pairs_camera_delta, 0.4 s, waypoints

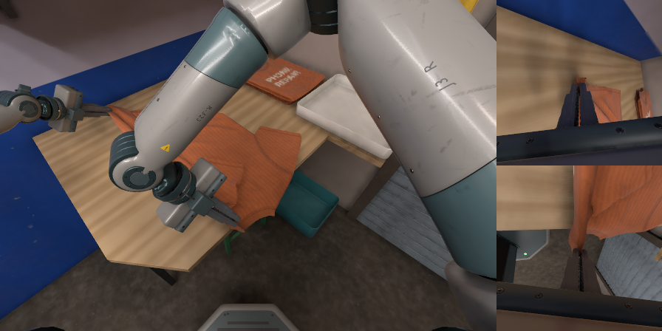R -36 123 503, 48 50 72, 62 -77 12, 3. L -506 -195 778, 23 -20 95, 44 -85 -29, 4. Base. Head 0 50. Camera 1348, 0 -64 -77

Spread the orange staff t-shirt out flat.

R: position x=-3 y=+4 z=+0 rotation rx=+0.4 ry=+0.8 rz=+0.0 | L: position x=-4 y=+1 z=+2 rotation rx=-0.1 ry=-0.1 rz=+0.0 grip=-2 | base forward=+0 left=+0 turn_left=+0.0
